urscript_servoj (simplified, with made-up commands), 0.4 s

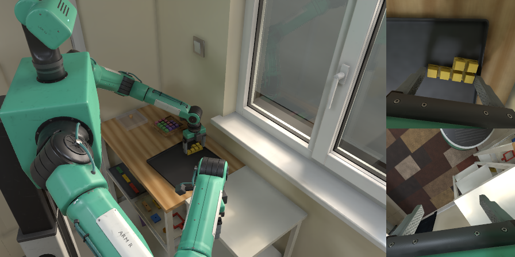R joints 48 56 -61 126 -112 97 -117, 440 -235 294, 0 0 -100, 0 100 0, 110. L joints 34 48 -60 78 57 -69 -47, 556 414 29, 0 0 -100, 96 29 0, 96. Torso joints 851. Base. Camera 231 -841 1129, 20 77 -60, 97 -25 0
right: servoj([0.8428, 0.9778, -1.0672, 2.2072, -1.9521, 1.6846, -2.0384])
right: rq_move(0)
left: servoj([0.6010, 0.8309, -1.0433, 1.3534, 0.9990, -1.2124, -0.8168])
left: rq_move(32)
set_torso([0.851])
set_base([0.000, 0.000, 0.0000])

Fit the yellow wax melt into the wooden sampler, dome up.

left: servoj([0.6016, 0.8348, -1.0411, 1.3593, 1.0018, -1.2160, -0.8161])
left: rq_move(57)
set_base([0.000, 0.000, -0.0004])
